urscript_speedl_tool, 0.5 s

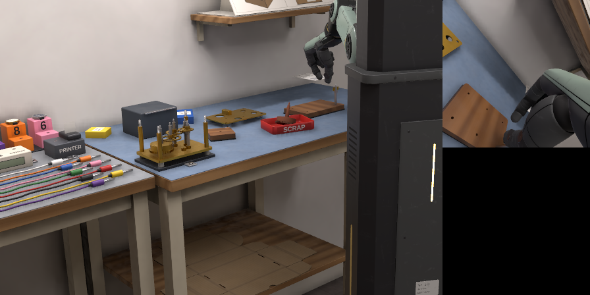R 290 394 2016, 20 93 30, -53 -15 83, 6, tips 20 38 149, 21 74 150, 8 52 90, -13 48 80. Base. Camera 510, -1 29 96, 100 4 0

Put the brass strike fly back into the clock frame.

speedl(in_tool([-0.090, 0.017, 0.061, 0.02, -0.02, 0.01]), a=5)
rq_move(241)
set_thumb([0.000, 0.000, 0.000])
set_index([0.000, 0.000, 0.000])
set_middle([0.000, 0.000, 0.000])
set_ring([0.000, 0.000, 0.000])
set_base([0.000, 0.000, 0.000])
